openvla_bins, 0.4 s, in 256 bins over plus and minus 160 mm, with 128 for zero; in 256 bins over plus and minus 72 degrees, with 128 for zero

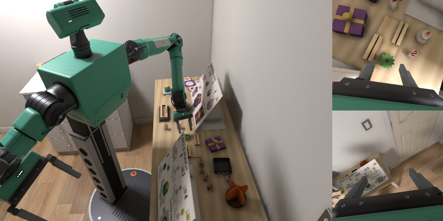R -249 208 544, 78 56 28, -31 73 -61, 110. L 117 120 1386, 19 96 19, -96 23 -17, 62. Base. Camera 1034, -8 -77 -63

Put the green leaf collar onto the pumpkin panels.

128 128 128 128 128 128 255 128 130 128 128 128 128 144 128 128 128
